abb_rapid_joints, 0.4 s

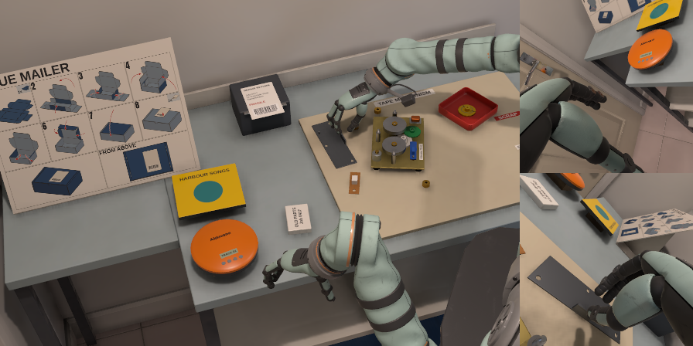R joints 20 62 -28 71 123 -45 -49, 500 -428 52, 18 13 -98, 79 57 22, 14, tips 13 26 104, 18 52 106, 4 52 105. L joints 18 -6 -19 131 43 -146 73, 391 102 194, 0 0 -100, -100 0 0, 81, tips 13 10 103, 18 -89 104, 3 -89 105. Torso joints 329. Base. Camera 83 775 1222, 33 -62 -71, -92 -39 -8
T_ROB_R: MoveAbsJ [20.3,62.3,-27.9,71.5,123.5,-44.8,-49.4], vmax, fine, tool0;
T_ROB_R: g_MoveTo 13.8;
T_ROB_R: Set_thumb [12.8,25.9,104.2];
T_ROB_R: Set_index [17.8,52.2,105.6];
T_ROB_R: Set_middle [3.6,52.4,105.1];
T_ROB_L: MoveAbsJ [18.4,-5.9,-18.9,131.1,42.6,-146.1,73.1], vmax, fine, tool0;
T_ROB_L: g_MoveTo 80.6;
T_ROB_L: Set_thumb [12.8,10.3,103.3];
T_ROB_L: Set_index [17.8,-89.0,104.3];
T_ROB_L: Set_middle [3.4,-89.5,105.3];
Set_torso [329.2];
Set_base [0.0,0.0,0.0];

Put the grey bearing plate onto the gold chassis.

T_ROB_R: MoveAbsJ [21.7,59.2,-25.8,65.8,128.0,-52.2,-56.3], vmax, fine, tool0;
T_ROB_R: g_MoveTo 14.1;
T_ROB_R: Set_thumb [12.8,25.6,104.2];
T_ROB_R: Set_index [17.8,52.5,105.8];
T_ROB_R: Set_middle [3.6,52.3,104.5];
